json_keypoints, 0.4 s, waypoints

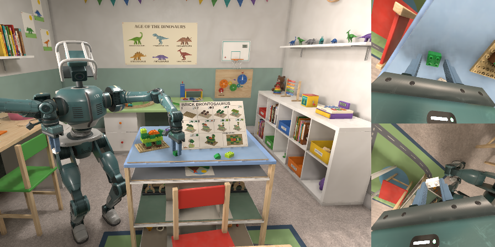R 327 -248 131, 1 -1 -100, -97 -22 0, 30. L 592 303 33, 0 0 -100, -98 18 0, 54. Base. Camera 1491 -465 584, -70 65 -31, 68 73 0
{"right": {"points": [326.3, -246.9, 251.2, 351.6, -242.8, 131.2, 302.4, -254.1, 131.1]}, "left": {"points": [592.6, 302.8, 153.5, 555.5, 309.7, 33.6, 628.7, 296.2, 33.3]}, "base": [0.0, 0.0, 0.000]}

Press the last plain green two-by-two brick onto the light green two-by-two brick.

{"right": {"points": [326.3, -246.9, 251.1, 336.8, -246.3, 131.2, 317.1, -250.8, 131.1]}, "left": {"points": [591.6, 302.7, 150.6, 574.3, 306.0, 30.6, 608.2, 299.7, 30.5]}, "base": [-0.2, 0.1, 0.000]}
